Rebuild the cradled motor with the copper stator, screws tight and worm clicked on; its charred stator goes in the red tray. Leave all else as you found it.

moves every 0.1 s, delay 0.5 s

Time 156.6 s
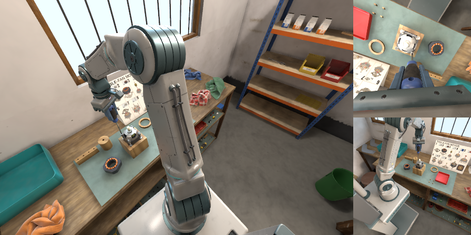C546 R428624375500600501491501400031e493531328

R500502500500447500500
R500502501500447501500
R500502500500448501500
R500501500500452500500
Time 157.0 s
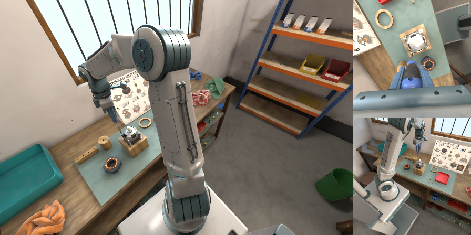C546 R428624375500600501564501423031e496532331

R500497500500470500500
R500494501499492500500
R500494501500520500500
R500498501500542500500
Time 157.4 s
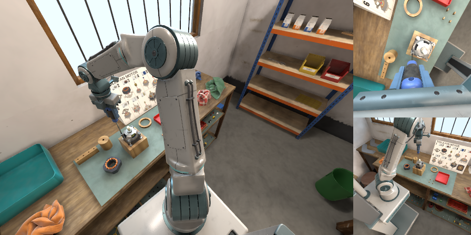C546 R428624375500600501600501491031e500534337

R500499500500551500500
R500499500500553500500
R500499500501553500500
R500500500500552500500
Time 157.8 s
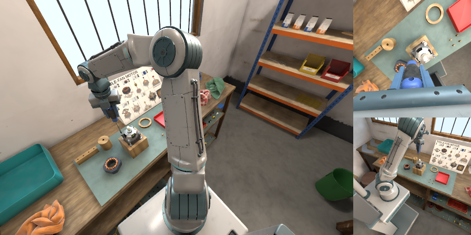C546 R428622375500600501598500521031e501535337

R501500500500552500500e494497492
R501500500500553500500
R500500500500553500500
R500499500500553500500
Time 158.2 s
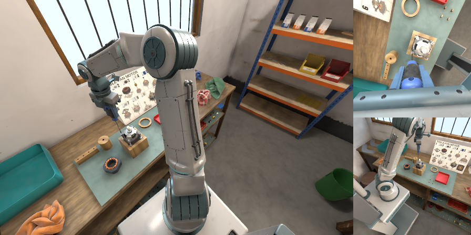C546 R428622375499600501585501448031e497532331

R500499500500553499500
R501500500500553500500
R500500500500553500500
R501499500500552500500
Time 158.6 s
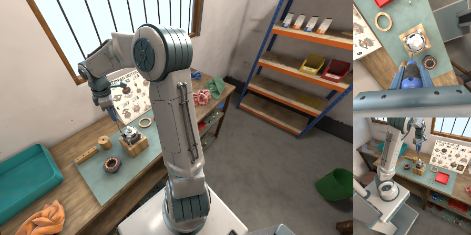C546 R428622375499600501522501402031e494530327

R500500500500552500500
R500500499500553500500
R500499499500553500500
R500499500500553500500e497499497
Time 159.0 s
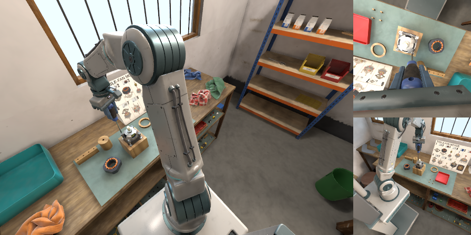C546 R428622376500600501437501422031e491529324

R500500500500553500500
R501500500500553500500
R500500499500553500500
R500499499500553500500
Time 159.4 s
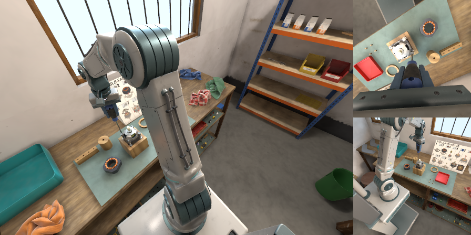C546 R428622375500600501402500481031e488529321

R500500500500552500500
R500501500500549500500
R500504500501531500500
R500507500
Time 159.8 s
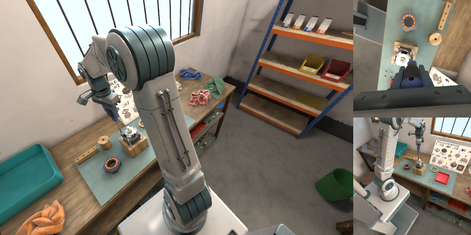C546 R428622375500600500418500557031e486529319

R500505500500501500500
hold
hold
R500502500500478500500
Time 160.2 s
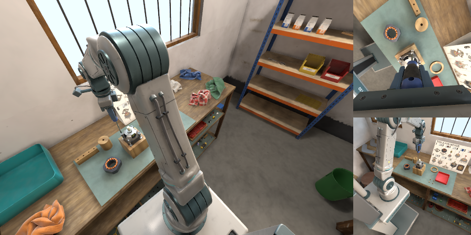C546 R428622375499600500477500597031e484528317

R500502500500456500500
R500502500500447500500
R500502500500446499500
R500502500500446499500
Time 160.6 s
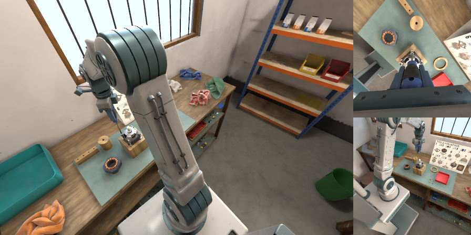C546 R428624375499600501481499598031e483529317

R501502501499446499500e508502510
R501502501499446500500
R501502501499447500500
R500502500500447499500
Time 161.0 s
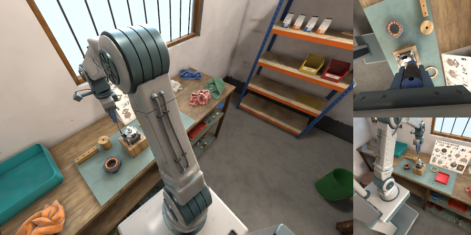C546 R428624375499600501428499569031e485529319

R500502500501446499500
R501502501500446500500
R501502501500446500500
R500502501500446499500
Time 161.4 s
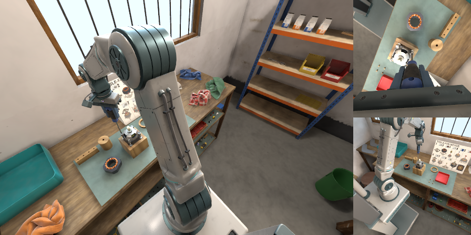C546 R428624375499600501400499497031e488529322

R500502501501446499500
R500502501500446500500
R500502501500446500500e510503511
R500502500501446500500
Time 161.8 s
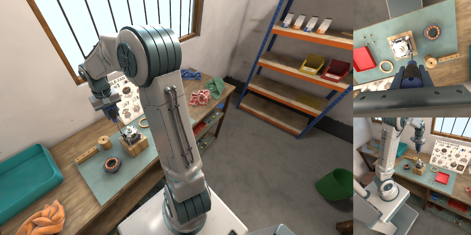C546 R428624375499600501432500427031e491530325

R500502500501446500500
R500502501500446500500
R500502501500446500500
R500502501500446501500
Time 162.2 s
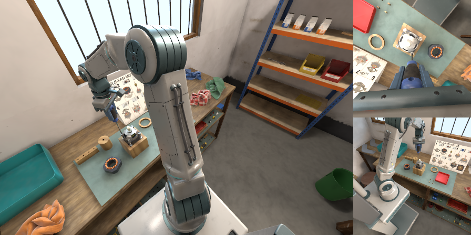C546 R428624375500600501515501401031e494531329

R500502500500446501500e513507515
R500502500500446500500
R500501501500450500500
R500497501500468501500
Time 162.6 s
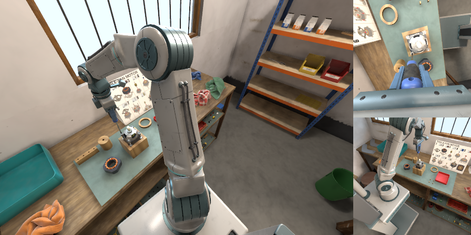C546 R428624375500600501575501434031e497533333

R500494501500492501500
R500494500500520500500
R501497500500542500500
R500499501500551500500
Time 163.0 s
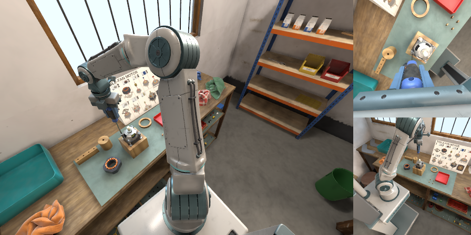C546 R428624375500600501599500515031e502536339

R501500501500552500500
R500500500500552500500
R500499500500553499500
R501499500500553499500e492497491
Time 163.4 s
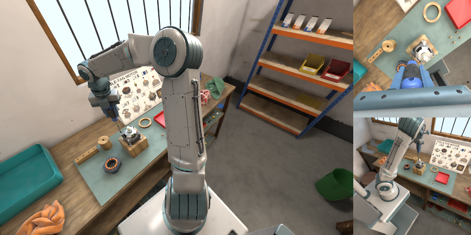C546 R428622375500600501600500503031e501534336

R501500500500553500500
R501500500500553500500
R500499500500552500500
R500500500500552500500
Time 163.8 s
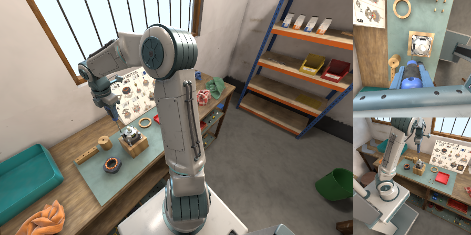C546 R428622375499600501572501431031e496531330

R501500500500553500500
R501500500500553499500
R500499500500553499500
R500500500500553500500
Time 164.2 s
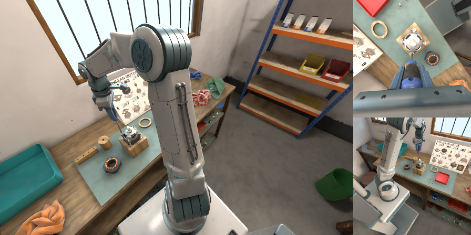C546 R428622375500600501501501400031e493530326

R500500500500553500500e497499496
R500499500500553500500
R500499500500553500500
R500500499500552500500
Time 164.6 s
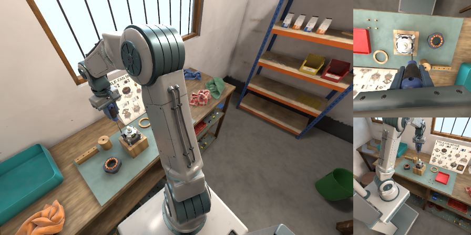C546 R428622376500600501429501430031e490529323

R500500499501552500500
R500500500501553500500
R500499500500553500500
R500500500500553500500
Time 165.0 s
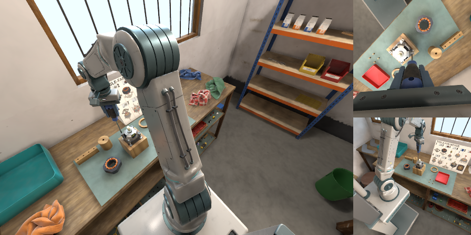C546 R428622375500600501400500502031e488529321

R500501500500549500500
R500504500500531500500
R500507500
hold
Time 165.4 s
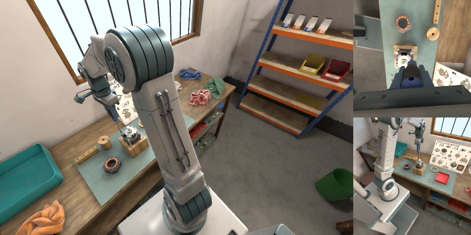C546 R428622375500600501432499573031e485528318

R501502500500500500500
hold
hold
R500502500500478499500
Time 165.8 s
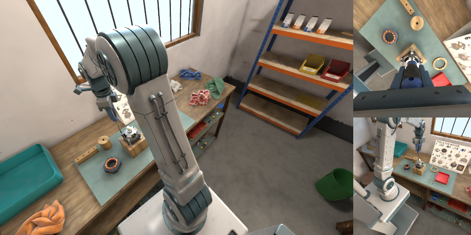C546 R428624375500600500482499598031e483529317

R500502500500455500500
R500502500500447500500e507501509
R500502500500446500500
R500502500500446500500
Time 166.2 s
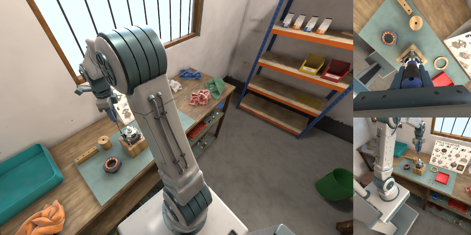C546 R428624375499600501483499598031e483529317

R500502500500446500500
R500502500500446499500
R500502501500446499500
R501502501499446500500
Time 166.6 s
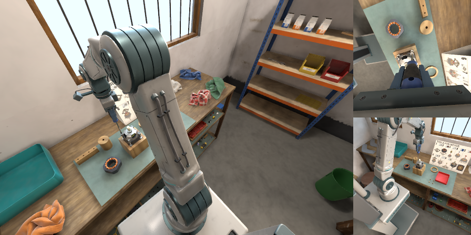C546 R428624375499600501429499570031e486529320

R501502501500446500500
R500502500500446499500
R500502500500446499500
R500502501500446500500e509503511
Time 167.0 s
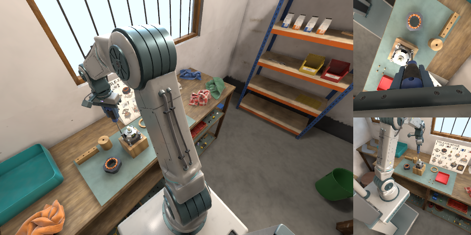C546 R428624375500600501401500488031e488529322

R501502501500446500500
R500502501500446500500
R500502500501446500500
R500502500501446500500
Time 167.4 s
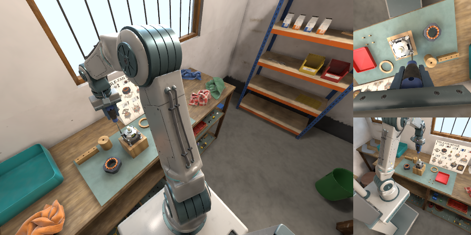C546 R428624375500600501432501427031e491530325

R500502501500446500500
R500502501500446500500
R500502501500445500500e511506514
R500502500500445500500
